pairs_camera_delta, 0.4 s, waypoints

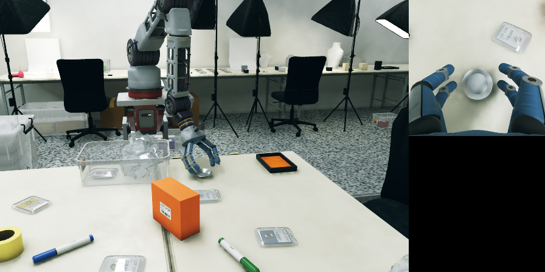R 0 104 1216, 40 89 -21, -75 20 -63, 81, tips 18 -49 147, 18 48 147, -18 49 147, -18 -49 147. Camera 512, 0 -95 -30

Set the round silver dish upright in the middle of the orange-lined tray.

position x=+2 y=+19 z=+4 grip=-8 thumb thumb_x=+0 thumb_y=+4 thumb_z=+0 index index_x=+0 index_y=-7 index_z=+0 middle middle_x=+0 middle_y=-8 middle_z=+0 ring ring_x=+0 ring_y=+7 ring_z=+0
